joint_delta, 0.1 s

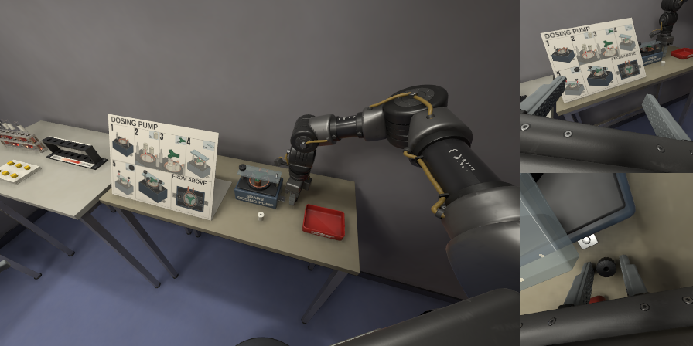R joints 94 28 -119 87 -63 5 -80, 563 -261 874, 0 0 -100, 75 -66 0, 38. L joints 12 101 -58 106 33 40 -119, 447 468 1083, 63 -76 -15, -76 -56 -34, 110. Torso joints 767. Head -14 44. Camera 130 -20 1467, 70 -17 -70, -24 -97 0

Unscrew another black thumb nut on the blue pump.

R528509516522471514545500 L500500499500501500500500
